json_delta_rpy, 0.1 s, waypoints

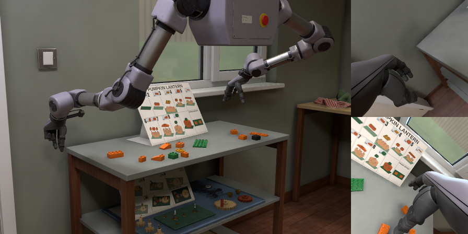R 364 -428 198, 0 0 -100, 100 0 0, 96, tips 15 -12 123, 26 105 124, 5 106 125, -16 106 122, -40 102 103. L 538 431 63, 0 0 -100, -99 16 0, 36, tips 16 -24 123, 23 -74 125, 5 -74 124, -11 -40 65, -27 -38 59. Base. Camera -949 1069 477, 75 -63 -18, -64 -76 0

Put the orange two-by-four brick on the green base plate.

{"right": {"position": {"x": -0.8, "y": -0.3, "z": -0.5}}, "left": {"position": {"x": 0.2, "y": 0.0, "z": 0.3}, "grip": 0.45, "thumb": {"thumb_x": -0.2, "thumb_y": 5.3, "thumb_z": 0.6}, "index": {"index_x": 0.4, "index_y": -1.4, "index_z": 0.4}, "middle": {"middle_x": 0.0, "middle_y": -1.4, "middle_z": 0.9}, "ring": {"ring_x": 0.1, "ring_y": -0.7, "ring_z": 1.6}, "little": {"little_x": 0.1, "little_y": -0.8, "little_z": 1.0}}, "base": {"forward": -9.8, "left": -25.6, "turn_left": 0.0}}
